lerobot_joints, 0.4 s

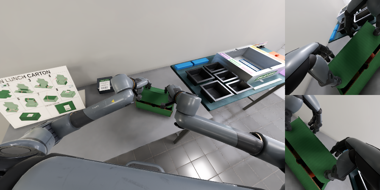R joints 28 57 -60 134 4 -72 73, 499 -89 961, 23 3 -97, 96 16 23, 56, tips 17 13 124, 27 85 125, 6 86 125, -16 83 121. L joints 20 42 -42 126 20 -63 35, 529 59 958, 17 -10 -98, -85 49 -20, 61, tips 16 -8 123, 27 -87 125, 6 -84 125, -16 -83 121. Torso joints 696. Base. Head 8 52. Camera 124 11 1444, 61 9 -79, 14 -99 0
{"right_j1.pos": 28.4, "right_j2.pos": 57.1, "right_j3.pos": -59.5, "right_j4.pos": 133.7, "right_j5.pos": 3.6, "right_j6.pos": -72.0, "right_j7.pos": 73.3, "right_grip.pos": 59, "right_thumb_x.pos": 17.1, "right_thumb_y.pos": 12.7, "right_thumb_z.pos": 123.5, "right_index_x.pos": 27.1, "right_index_y.pos": 85.5, "right_index_z.pos": 125.3, "right_middle_x.pos": 5.6, "right_middle_y.pos": 86.0, "right_middle_z.pos": 124.7, "right_ring_x.pos": -15.8, "right_ring_y.pos": 82.6, "right_ring_z.pos": 121.3, "left_j1.pos": 20.2, "left_j2.pos": 42.5, "left_j3.pos": -42.1, "left_j4.pos": 125.7, "left_j5.pos": 20.4, "left_j6.pos": -62.6, "left_j7.pos": 34.9, "left_grip.pos": 64, "left_thumb_x.pos": 16.2, "left_thumb_y.pos": -8.1, "left_thumb_z.pos": 123.5, "left_index_x.pos": 27.2, "left_index_y.pos": -87.2, "left_index_z.pos": 124.8, "left_middle_x.pos": 5.6, "left_middle_y.pos": -84.2, "left_middle_z.pos": 124.8, "left_ring_x.pos": -15.8, "left_ring_y.pos": -82.6, "left_ring_z.pos": 120.9, "t1.pos": 696.3, "forward.pos": 0.0, "left.pos": 0.0, "turn_left.pos": 0.0, "pan.pos": 8.1, "tilt.pos": 52.1}

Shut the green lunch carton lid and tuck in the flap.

{"right_j1.pos": 19.7, "right_j2.pos": 56.9, "right_j3.pos": -61.7, "right_j4.pos": 130.0, "right_j5.pos": -20.4, "right_j6.pos": -62.6, "right_j7.pos": 81.6, "right_grip.pos": 48, "right_thumb_x.pos": 17.1, "right_thumb_y.pos": 17.7, "right_thumb_z.pos": 123.6, "right_index_x.pos": 27.0, "right_index_y.pos": 80.4, "right_index_z.pos": 125.2, "right_middle_x.pos": 5.6, "right_middle_y.pos": 80.6, "right_middle_z.pos": 124.7, "right_ring_x.pos": -15.6, "right_ring_y.pos": 77.3, "right_ring_z.pos": 121.3, "left_j1.pos": 8.6, "left_j2.pos": 40.6, "left_j3.pos": -41.0, "left_j4.pos": 124.2, "left_j5.pos": 4.4, "left_j6.pos": -44.4, "left_j7.pos": 36.0, "left_grip.pos": 40, "left_thumb_x.pos": 17.5, "left_thumb_y.pos": -16.5, "left_thumb_z.pos": 123.5, "left_index_x.pos": 27.0, "left_index_y.pos": -81.2, "left_index_z.pos": 124.8, "left_middle_x.pos": 5.6, "left_middle_y.pos": -78.8, "left_middle_z.pos": 124.8, "left_ring_x.pos": -15.7, "left_ring_y.pos": -78.1, "left_ring_z.pos": 120.9, "t1.pos": 696.2, "forward.pos": 0.0, "left.pos": 0.0, "turn_left.pos": 0.0, "pan.pos": 8.1, "tilt.pos": 52.1}
